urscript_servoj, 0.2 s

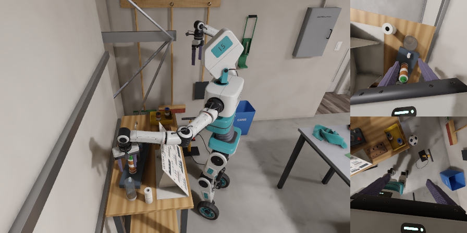R joints 161 31 -115 82 -34 114 -130, 329 -189 541, 0 0 -100, 0 -100 0, 128. L joints 91 84 -79 53 -91 97 111, 368 703 200, 10 -7 -99, 62 78 1, 66. Torso joints 400. Base. Camera -220 1298 1105, 36 -74 -57, -89 -45 1
servoj([2.8056, 0.5425, -2.0077, 1.4342, -0.5861, 1.9931, -2.2680]) # right
rq_move(0) # right
servoj([1.5846, 1.4682, -1.3740, 0.9226, -1.5871, 1.6872, 1.9319]) # left
rq_move(124) # left
set_torso([0.400])
set_base([0.000, 0.000, 0.0000])

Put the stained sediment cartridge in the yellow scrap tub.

servoj([1.5384, 1.4812, -1.3515, 1.0287, -1.4217, 1.6415, 1.9193]) # left
set_base([0.000, 0.000, 0.0001])
